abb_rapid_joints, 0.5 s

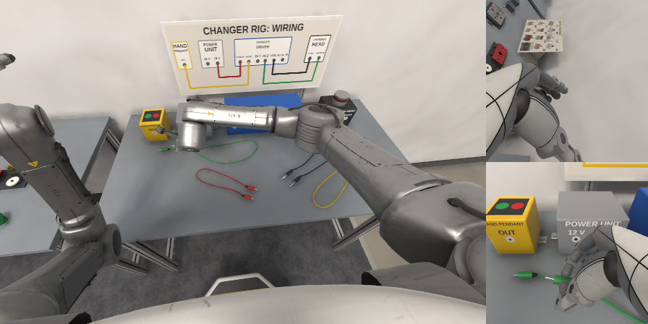R joints 68 15 -70 79 -150 64 -67, 652 177 62, 10 52 -85, 95 -30 -8, 0, tips 18 39 122, 22 61 123, 7 49 67, -11 46 60. L joints 28 17 14 142 -17 -94 119, 557 452 440, 100 -6 5, -8 -95 31, 104, tips 9 10 133, 25 -112 135, 7 -113 135, -11 -113 131. Torso joints 756. Base. Head -7 53. Camera 130 -7 627, 60 -7 -80, -12 -99 0
T_ROB_R: MoveAbsJ [68.4,15.3,-70.0,78.6,-149.8,64.2,-66.6], vmax, fine, tool0;
T_ROB_R: g_MoveTo 0.1;
T_ROB_R: Set_thumb [17.7,38.7,121.9];
T_ROB_R: Set_index [22.4,61.0,123.2];
T_ROB_R: Set_middle [7.1,48.9,67.5];
T_ROB_R: Set_ring [-11.0,46.3,60.5];
T_ROB_L: MoveAbsJ [27.5,17.2,13.6,141.5,-17.4,-93.8,119.2], vmax, fine, tool0;
T_ROB_L: g_MoveTo 103.7;
T_ROB_L: Set_thumb [8.8,9.9,133.1];
T_ROB_L: Set_index [24.9,-112.5,134.8];
T_ROB_L: Set_middle [6.5,-112.5,135.3];
T_ROB_L: Set_ring [-11.4,-113.2,131.3];
Set_torso [756.5];
Set_base [0.0,0.0,0.0];
Set_head [-6.9,52.9];

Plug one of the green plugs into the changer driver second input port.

T_ROB_R: MoveAbsJ [65.5,24.7,-67.7,92.1,-151.1,82.1,-49.1], vmax, fine, tool0;
T_ROB_R: g_MoveTo 0.0;
T_ROB_R: Set_thumb [20.2,63.7,109.0];
T_ROB_R: Set_index [23.9,38.0,107.3];
T_ROB_R: Set_middle [7.1,48.5,67.7];
T_ROB_R: Set_ring [-11.0,45.5,60.9];
T_ROB_L: MoveAbsJ [27.6,17.2,13.6,141.5,-17.4,-93.9,119.2], vmax, fine, tool0;
